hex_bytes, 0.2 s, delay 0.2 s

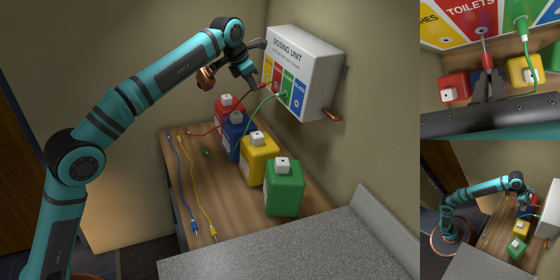R 143 463 896, 44 89 14, 29 1 -96, 8. Camera 1630, -1 61 79, 100 2 0

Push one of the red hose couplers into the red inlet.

83680A82C7F87AB7FDFFD
